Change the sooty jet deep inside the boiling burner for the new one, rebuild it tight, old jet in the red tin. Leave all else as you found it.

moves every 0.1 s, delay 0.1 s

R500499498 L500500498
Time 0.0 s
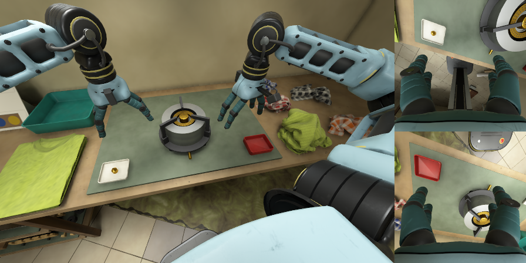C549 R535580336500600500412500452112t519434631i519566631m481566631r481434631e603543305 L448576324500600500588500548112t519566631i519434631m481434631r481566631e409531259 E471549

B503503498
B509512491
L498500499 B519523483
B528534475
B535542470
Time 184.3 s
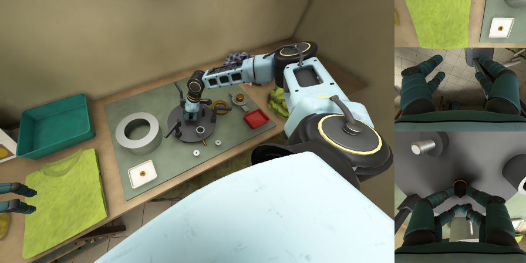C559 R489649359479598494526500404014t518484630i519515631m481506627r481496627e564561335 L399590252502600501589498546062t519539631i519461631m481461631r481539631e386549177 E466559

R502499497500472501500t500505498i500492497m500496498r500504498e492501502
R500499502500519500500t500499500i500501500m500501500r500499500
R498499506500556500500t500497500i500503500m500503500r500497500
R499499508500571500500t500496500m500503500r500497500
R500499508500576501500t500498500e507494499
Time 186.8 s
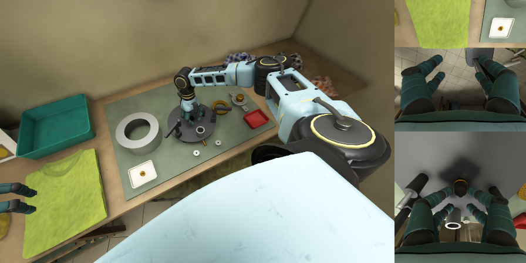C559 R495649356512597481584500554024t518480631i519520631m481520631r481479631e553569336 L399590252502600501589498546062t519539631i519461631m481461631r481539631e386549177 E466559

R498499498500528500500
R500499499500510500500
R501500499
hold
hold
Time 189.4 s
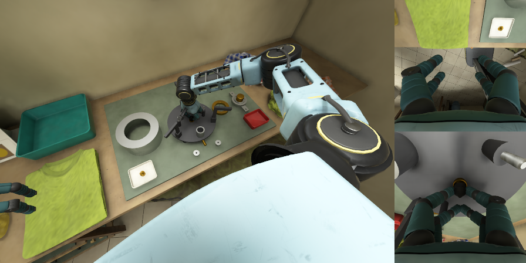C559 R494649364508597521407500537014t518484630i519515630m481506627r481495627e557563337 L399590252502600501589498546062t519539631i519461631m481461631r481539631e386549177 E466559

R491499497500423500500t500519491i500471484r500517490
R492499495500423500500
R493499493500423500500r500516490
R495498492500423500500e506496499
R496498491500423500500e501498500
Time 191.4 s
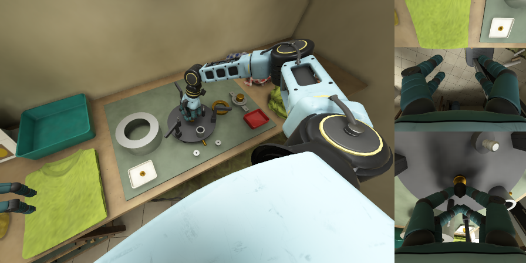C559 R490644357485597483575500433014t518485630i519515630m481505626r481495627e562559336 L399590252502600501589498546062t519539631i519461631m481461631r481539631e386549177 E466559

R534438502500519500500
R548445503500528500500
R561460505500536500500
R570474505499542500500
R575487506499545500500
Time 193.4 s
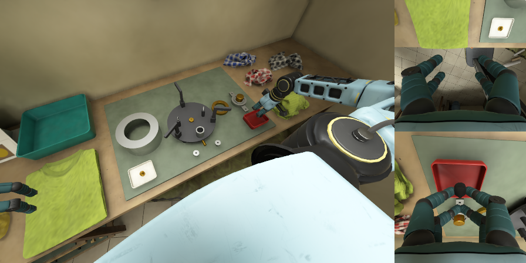C559 R579648367488598519413499450014t518485630i519515630m481505626r481495627e610555295 L398590253502600501589498546062t519539631i519461631m481461631r481539631e385549177 E466559

hold
hold
hold
hold
hold
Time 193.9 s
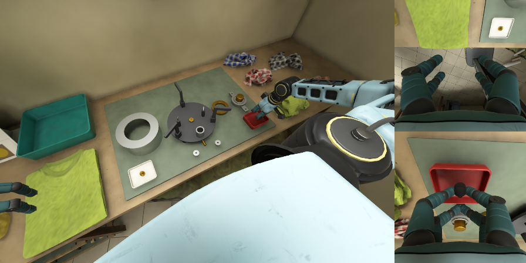C559 R579651367489598519413500450014t518485630i519515630m481505626r481495627e610555297 L398590253502600501589498546062t519539631i519461631m481461631r481539631e385549177 E466559

R500499499500501500500
R499499499
hold
hold
hold
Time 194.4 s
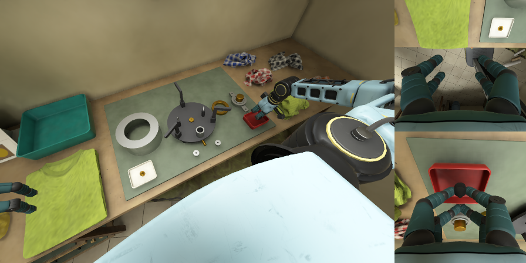C559 R579651367489598519413500451014t518485630i519515630m481505626r481495627e610555297 L398590253502600501589498546062t519539631i519461631m481461631r481539631e385549177 E466559

R500509500500502500500
R501518500500503500500
R501524501500503500500
R501524500t500518492i500471484m500482489r500518489
R501517499t500506498i500490496m500494497r500506497
Rt500499500i500501500m500501500r500499500
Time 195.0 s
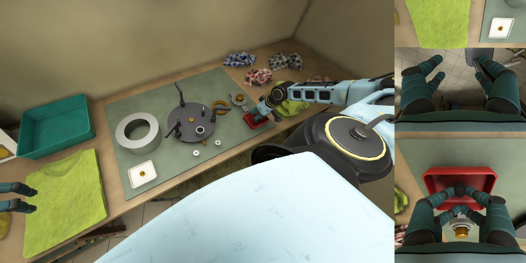C559 R579658367489598519412500453014t518485630i519515630m481505626r481495627e607555302 L398590253502600501589498546062t519539631i519461631m481461631r481539631e385549177 E466559

Rt500497500i500503500m500503500r500497500
Rt500495500i500505500m500505500r500496500
Rt500491500i500509500m500512502r500487502
Ri500510500m500513503r500486503
Rt500493501i500509501m500512503r500487503
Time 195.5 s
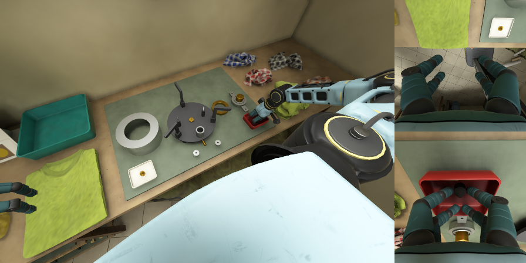C559 R579660367490598519411500454025t518479630i519520630m481512627r481489628e607556303 L398590253502600501589498546062t519539631i519461631m481461631r481539631e386549178 E466559

Ri500507501m500508502r500492502
Rt501497501
hold
Rt500504499i500493499m500495499r500505499
Rt500510497i500483496m500486496r500513496
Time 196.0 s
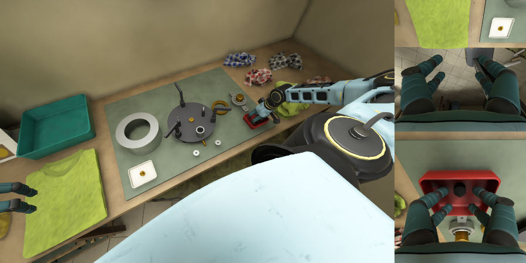C559 R579660367490598519411500454041t519472631i519529631m481524630r481477631e607556303 L398590253502600501589498546062t519539631i519461631m481461631r481539631e386549178 E466559

Rt500515496i500476493m500479493r500521493
Rt500498501i500502501m500506502r500494502
R500491499i500510503
R499477499t500492502i500512503
R493463495500498501500t500500501i500502501m500504501r500496501
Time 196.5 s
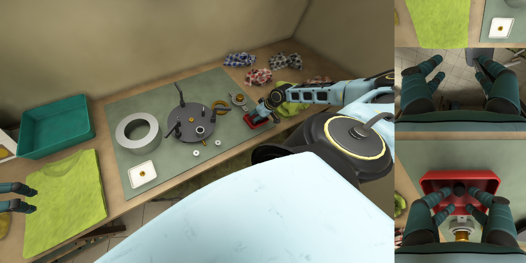C559 R579659367490598519411500454030t519476631i519522631m481521630r481480631e607555303 L398590253502600501589498546062t519539631i519461631m481461631r481539631e385549177 E466559

R482453487500495501500t500503500i500498500
R468459476500490500500
R455474466501486500500m500499500r500501500
R445490460500482500500t500501500
R440499457500481500500
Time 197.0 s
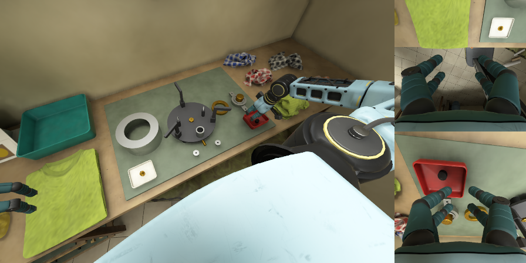C559 R568644359487597518417500444028t519478631i519522631m481522631r481478631e611554293 L398590253502600501589498546062t519539631i519461631m481461631r481539631e385549178 E466559

R437503457500480500500
R437504457500480501500
R436504457499480501500
R436504458499480501500
R436504459499481501500
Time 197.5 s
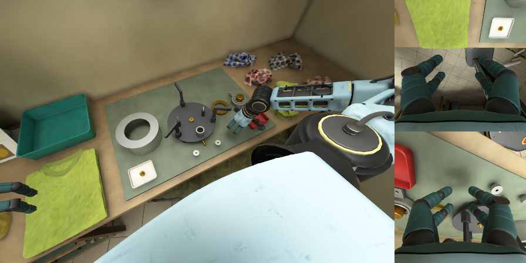C559 R542645342483598514436500423028t519478631i519522631m481522631r481478631e609553299 L398590253502600501589498546062t519539631i519461631m481461631r481539631e385549178 E466559

R436504460500481501500
R436503461500481501500
R435503462500480501500e453512551
R435504463500480500500e445513551
R435504465500480500500e436513548
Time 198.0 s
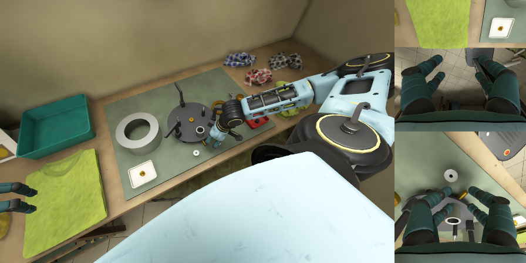C559 R515647325479597509460500408028t519478631i519522631m481522631r481478631e596557318 L398590253502600501589498546062t519539631i519461631m481461631r481539631e386549178 E466559

R434504465500481500500e430514542
R434503466499481501500e426513534
R433503466499480501500
R433503467500480501500
R432504468500480501500
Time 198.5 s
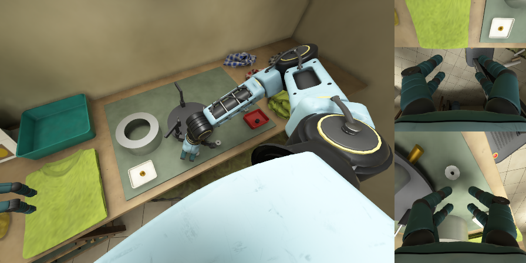C559 R487649311478598503488500401028t519478631i519522631m481522631r481478631e567562335 L399590252502600501589498546062t519539631i519461631m481461631r481539631e386549177 E466559

R432504469500481501500
R432504471500481501500
R431503472500481501500
R431503472500481501500
R432503473500481501500e434507477
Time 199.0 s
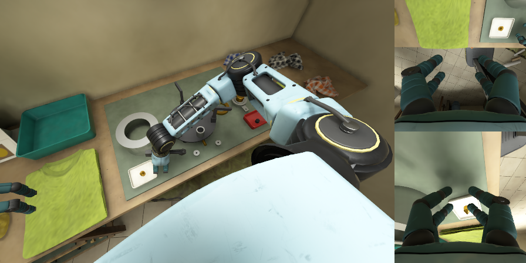C559 R459651298479598497516500401028t519478631i519522631m481522631r481478631e535568335 L399590252502600501589498546062t519539631i519461631m481461631r481539631e386549177 E466559

R439502477500483501500e443505475
R451501482500486501500
R467500489500491501500
R483500495
hold
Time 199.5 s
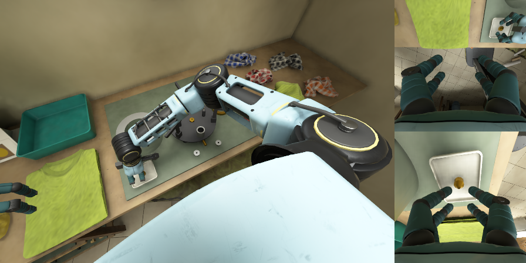C559 R437652290480598492536500407028t519478631i519522631m481522631r481478631e513571326 L399591253502600501589498546062t519539631i519461631m481461631r481539631e387549178 E466559

hold
R501500501500500501500
hold
R501501500
R502506501
